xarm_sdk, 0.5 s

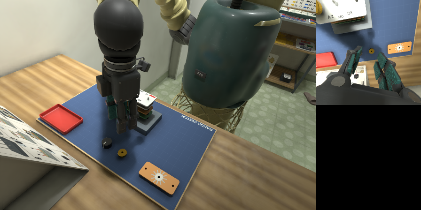R 716 70 943, 1 0 -100, 25 97 0, 44. Camera 927 346 1291, -59 -47 -65, -68 73 10
arm.set_servo_cartesian([716.2, 69.5, 942.6, 179.8, 0.4, 165.7])
arm.set_gripper_position(336)

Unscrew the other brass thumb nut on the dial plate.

arm.set_servo_cartesian([663.6, 16.6, 968.4, 179.9, -0.2, 104.5])
